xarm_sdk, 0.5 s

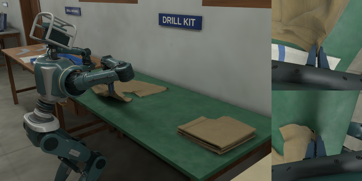R 299 -190 903, 7 0 -100, -96 -29 -7, 4. L 356 237 873, 1 1 -100, -100 -1 -1, 6. Base. Camera -539 -1602 1519, 55 76 -35, 80 -60 -4
right.set_servo_cartesian([299.5, -189.5, 902.7, -176.1, -1.4, -73.3])
right.set_gripper_position(31)
left.set_servo_cartesian([356.0, 237.3, 873.0, -179.4, 0.5, -89.5])
left.set_gripper_position(50)
base.move(0.0, 0.0, 0.0)

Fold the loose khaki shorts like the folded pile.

right.set_servo_cartesian([332.4, -187.8, 944.1, -173.1, -1.6, -77.3])
right.set_gripper_position(14)
left.set_servo_cartesian([377.6, 237.9, 896.1, -178.4, 0.4, -90.2])
left.set_gripper_position(58)
base.move(0.0, -0.2, 0.0)
